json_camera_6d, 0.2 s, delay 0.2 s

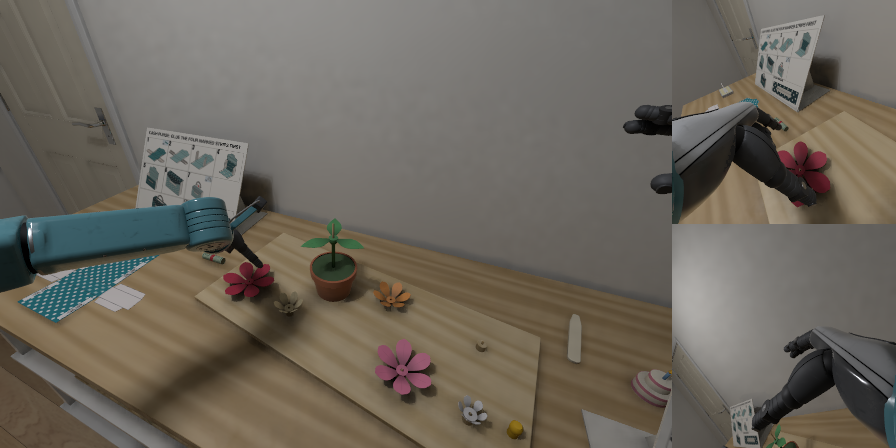R 299 -72 281, -88 -23 41, 45 -67 60, 96, tips 15 -12 123, 21 106 124, 4 106 125. L -209 62 665, 29 56 78, 77 34 -53, 71, tips 16 12 123, 15 -105 124, 6 -44 74. Base. Camera 550, 0 -84 -54
{"right": {"position": [0.299, -0.072, 0.281], "rotation": [-0.133, -0.710, -0.692, 0.448, -0.665, 0.597], "gripper": 0.096, "thumb": [0.015, -0.012, 0.123], "index": [0.021, 0.106, 0.124], "middle": [0.004, 0.106, 0.125]}, "left": {"position": [-0.209, 0.062, 0.665], "rotation": [0.563, -0.758, 0.330, 0.773, 0.341, -0.535], "gripper": 0.071, "thumb": [0.016, 0.012, 0.123], "index": [0.015, -0.105, 0.124], "middle": [0.006, -0.044, 0.074]}, "base": [0.000, 0.000, 0.000]}

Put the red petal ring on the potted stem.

{"right": {"position": [0.299, -0.072, 0.281], "rotation": [-0.132, -0.710, -0.692, 0.448, -0.665, 0.597], "gripper": 0.096, "thumb": [0.015, -0.012, 0.123], "index": [0.021, 0.106, 0.124], "middle": [0.004, 0.106, 0.125]}, "left": {"position": [-0.223, 0.107, 0.693], "rotation": [0.548, -0.762, 0.345, 0.789, 0.336, -0.514], "gripper": 0.071, "thumb": [0.015, 0.012, 0.124], "index": [0.015, -0.105, 0.124], "middle": [0.006, -0.044, 0.074]}, "base": [0.000, 0.000, 0.000]}
